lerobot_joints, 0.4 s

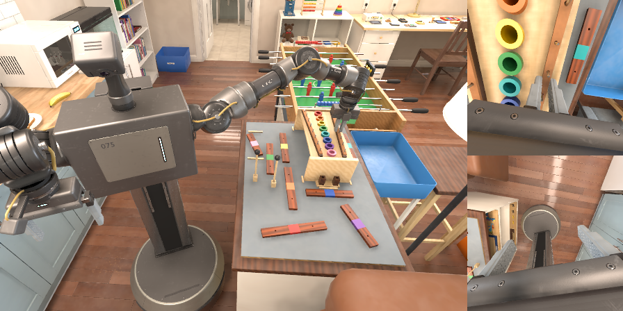R joints 140 25 -94 126 -75 46 -165, 358 -146 381, 0 0 -100, 0 -100 0, 110. L joints 36 115 -87 56 -59 41 18, 12 869 162, -3 1 -100, 44 90 -1, 13. Torso joints 746. Base. Camera 764 92 866, -70 24 -67, 33 95 0
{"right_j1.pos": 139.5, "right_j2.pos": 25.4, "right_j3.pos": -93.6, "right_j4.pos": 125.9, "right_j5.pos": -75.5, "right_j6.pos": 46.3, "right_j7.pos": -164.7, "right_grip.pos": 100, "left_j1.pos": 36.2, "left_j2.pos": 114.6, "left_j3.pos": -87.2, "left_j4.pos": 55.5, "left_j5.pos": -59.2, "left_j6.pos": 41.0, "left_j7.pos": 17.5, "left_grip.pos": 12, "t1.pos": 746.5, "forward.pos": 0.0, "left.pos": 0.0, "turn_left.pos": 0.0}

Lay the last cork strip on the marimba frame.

{"right_j1.pos": 139.5, "right_j2.pos": 25.5, "right_j3.pos": -93.6, "right_j4.pos": 125.9, "right_j5.pos": -75.5, "right_j6.pos": 46.3, "right_j7.pos": -164.7, "right_grip.pos": 100, "left_j1.pos": 36.2, "left_j2.pos": 114.7, "left_j3.pos": -87.2, "left_j4.pos": 55.6, "left_j5.pos": -59.2, "left_j6.pos": 41.1, "left_j7.pos": 17.5, "left_grip.pos": 22, "t1.pos": 746.5, "forward.pos": 0.0, "left.pos": 0.0, "turn_left.pos": 0.0}
